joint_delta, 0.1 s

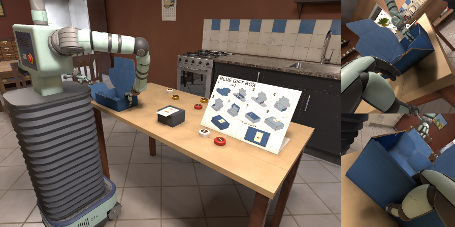R joints 80 48 -125 91 9 24 42, 392 -135 26, 0 14 -99, -2 99 14, 4, tips 15 29 104, 22 44 105, 4 46 105. L joints -8 47 -2 100 127 -73 -59, 337 299 73, 16 -38 -91, -35 84 -41, 61, tips 13 -2 105, 18 -76 105, 4 -76 105. Torso joints 328. Base. Camera -392 -1217 545, 68 61 -41, 67 -74 1

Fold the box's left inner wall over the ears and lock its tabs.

R495498501495498503497496t502517494i494486494m500496498 L507492488514487511511501t500501500i500501500m500500500 B500500500
